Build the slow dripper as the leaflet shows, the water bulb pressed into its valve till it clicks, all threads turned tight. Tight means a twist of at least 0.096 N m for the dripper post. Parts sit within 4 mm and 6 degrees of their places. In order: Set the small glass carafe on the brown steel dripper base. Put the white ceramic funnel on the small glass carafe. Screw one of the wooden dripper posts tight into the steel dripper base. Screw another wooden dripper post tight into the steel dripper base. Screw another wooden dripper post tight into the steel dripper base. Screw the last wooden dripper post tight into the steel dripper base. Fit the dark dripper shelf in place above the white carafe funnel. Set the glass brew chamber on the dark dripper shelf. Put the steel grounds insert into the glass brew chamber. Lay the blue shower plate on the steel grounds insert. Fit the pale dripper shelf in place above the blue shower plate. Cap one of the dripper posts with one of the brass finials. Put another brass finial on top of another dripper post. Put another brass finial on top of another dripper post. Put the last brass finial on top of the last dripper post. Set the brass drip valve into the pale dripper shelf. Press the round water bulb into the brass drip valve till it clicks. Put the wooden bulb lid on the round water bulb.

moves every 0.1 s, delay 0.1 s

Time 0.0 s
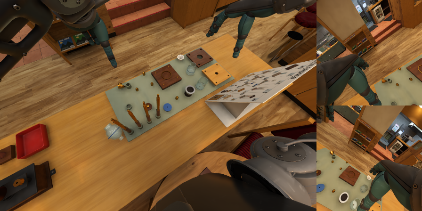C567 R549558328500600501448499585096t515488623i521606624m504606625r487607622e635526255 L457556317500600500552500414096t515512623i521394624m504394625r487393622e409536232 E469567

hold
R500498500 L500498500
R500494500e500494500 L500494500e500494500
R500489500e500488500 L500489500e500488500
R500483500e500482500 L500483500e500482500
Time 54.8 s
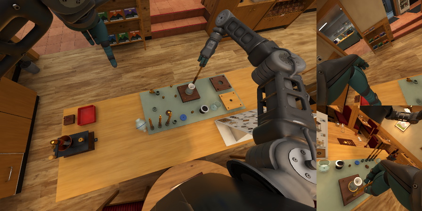C567 R574631377500600501439501421007t515534625i524556625m507556626r490540566e604575314 L462558320500600500551500414096t515512623i521394624m504394625r487393622e413538236 E469567

Ri500495500
Rt500506499i499499499m500495499r500500499
Rt501511497i498497498m499492497r500500497
Rt501512497i498497498
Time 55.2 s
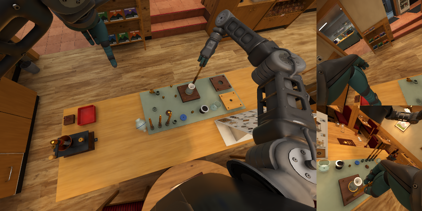C567 R574631377500600501439501421006t515534624i524554626m507555626r490540566e604575314 L462558320500600500551500414096t515512623i521394624m504394625r487393622e413538236 E469567

Ri499495498r500500497
Rm500493497r500500497
R500500500500505500500
R500500500500523500500t501511496r500500497e521495490
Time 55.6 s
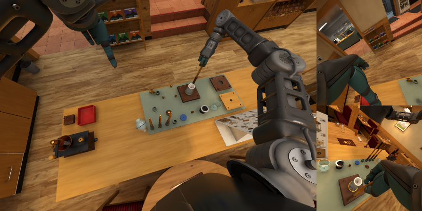C567 R574631377500600501438501421004t515535624i524554625m506555626r490541561e604575314 L462558320500600500551500414096t515512623i521394624m504394625r487393622e413538236 E469567

R501500500500541500500t501512496
R501500499500550500500i498495498r500501497
R501500499500552500500t501513496i498494498m499492496r500501497
R502500499500552500500t501515495i498493497m499491496
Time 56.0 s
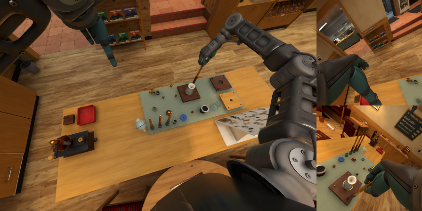C567 R574633379501600501405501467004t515535624i524554625m506555626r490541558e618576308 L462561320500600500552500414096t515512623i521394624m504394625r487393622e414541235 E469567

R502500499500551500500r500501498
R501500499501549500500t502514495
R501500499501547500500r500502499
R501500499501543501500
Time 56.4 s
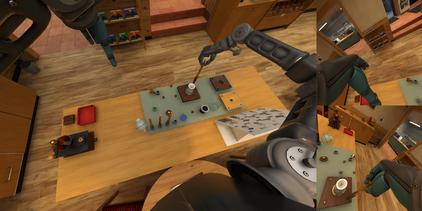C567 R574633379501600500408501538003t514536624i524554625m506555626r490542556e633573294 L462561320500600500552500414096t515512623i521394624m504394625r487393622e414541235 E469567

R501500499501538501500
R501500499500536500500
R501500499500536500500
R501500499500536500500
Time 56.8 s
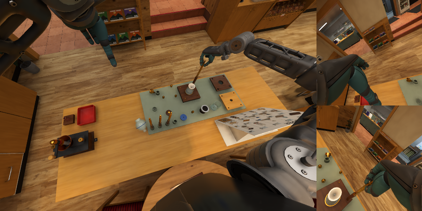C567 R574633379499600500442500581003t515537624i524555625m506555626r490544555e638570287 L462561320500600500552500414096t515512623i521394624m504394625r487393622e414541235 E469567

R501500498500537499500
R500500499500540499500
R500500499500543499500
R500500499500547499500t502512496i498491497m500490495
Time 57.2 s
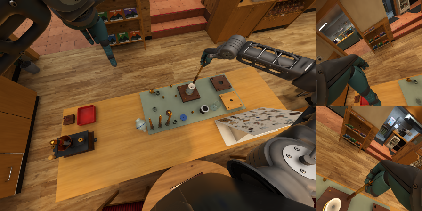C567 R574633378498600500493500600003t515537624i524555625m506555626r490544555e638571287 L462561320500600500552500414096t515512623i521394624m504394625r487393622e414541235 E469567

R500500499500550499500
R500500499500552499500e474507532
R499499499500552499500
R499499499500552499500
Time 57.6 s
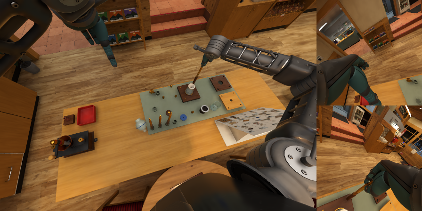C567 R574634378498600500561501579003t515537624i525554625m507555626r490544555e630574297 L462561320500600500552500414096t515512623i521394624m504394625r487393622e414541235 E469567

R499500499500553499500
R499499499500553499500
R499499499499551499500e463507524
R499499499499537499500
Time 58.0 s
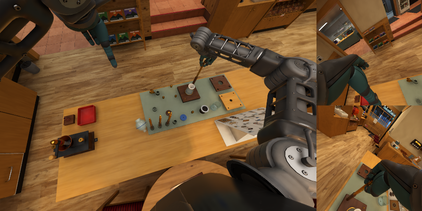C567 R574631377498600501599502514003t516536624i525554625m507555626r490544555e615575307 L462559320500600500551500414096t515512623i521394624m504394625r487393622e413538236 E469567

hold
R499499498500504500500
hold
hold
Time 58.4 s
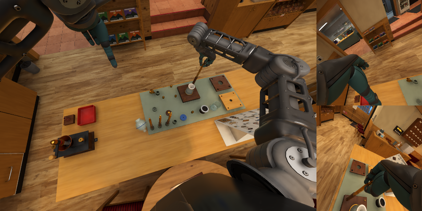C567 R574631377499600501599502490003t516536624i525554625m507554626r490544555e608577311 L462559320500600500551500414096t515512623i521394624m504394625r487393622e413538236 E469567

Rt501512496i497492497m499492496
Rt500505498i499496498m500496498
Rt500499500i500501500m500501500
R499500499499496500500t500497500i500503500m500503500
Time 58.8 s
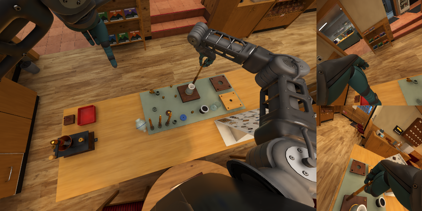C567 R574631377499600501599502490004t516536624i525555625m506555626r490544555e608577311 L462559320500600500551500414096t515512623i521394624m504394625r487393622e413538236 E469567

R500500499499479500500t500496500i500504500m500505500
R500500499500460500500t500492500i500508499m500511499r500498503
R501500499500450500500t500496500i499508499m500508499r500497506
R501499500500448500500i499505500m500504500r500498507
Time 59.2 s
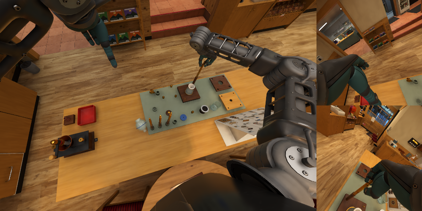C567 R574631376499600501596501528018t516529624i525562625m506563625r490542557e614575308 L462559320500600500551500414096t515512623i521394624m504394625r487393622e413538236 E469567

R501499500500448500500r500499506
R501500499500449500500i499499500r500499504
R501501500500449501500r500499503
R501500501499449501500r500500502
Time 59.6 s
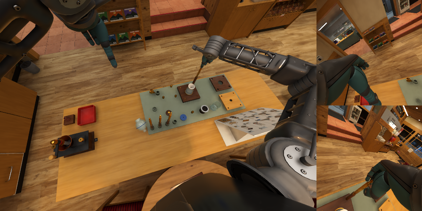C567 R574631376499600500550500587021t516529624i524565625m506565626r490540564e628572296 L462559320500600500551500414096t515512623i521394624m504394625r487393622e412538236 E469567

R501499501500451501500
R501499501500454501500
R501500501500458501500e509497487
R501500502500462501500
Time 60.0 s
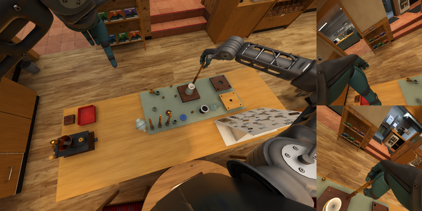C567 R574631376500600500482500598020t516529624i523565625m506565626r490540566e637567285 L462559320500600500551500414096t515512623i521394624m504394625r487393622e412538236 E469567

R501499501500464501500
R501499501500465501500
R500500501500464500500
R500500501500463500500
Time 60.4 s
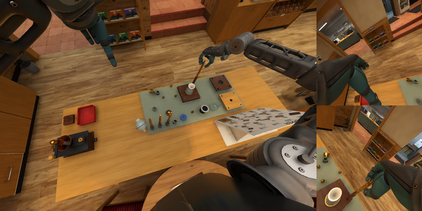C567 R574633378499600500435500576020t516529624i523565625m506565626r490540566e639570286 L462561320500600500552500414096t515512623i521394624m504394625r487393622e414541235 E469567

R499500501500461500500
R499500501500457500500
R499500500500453500500e477507529
R499500500500450500500
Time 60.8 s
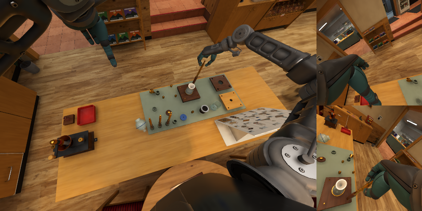C567 R574633379500600500404500526020t516529624i523565625m506565626r490540566e634573293 L462561320500600500552500414096t515512623i521394624m504394625r487393622e414541236 E469567

R499500501500449500500e463505537
R499501500499448500500
R500498501500448500500
R499500500500448499500
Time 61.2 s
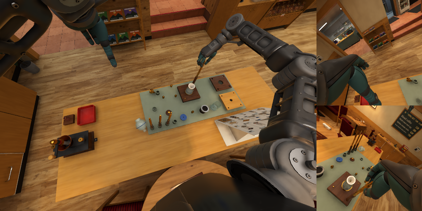C567 R574633379499600501411500454020t516529624i523565625m506565626r490540566e619575307 L462561320500600500552500414096t515512623i521394624m504394625r487393622e414541236 E469567

R499501500500462499500
R500501500500482499500
hold
hold
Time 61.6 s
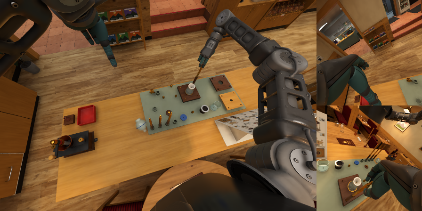C567 R574634379499600501440500420020t516529624i523565625m506565626r490540566e605577316 L462561320500600500552500414096t515512623i521394624m504394625r487393622e414541235 E469567

R500500500500500499500
hold
R500500500m500498500
Rt499503501i500496501m500494500
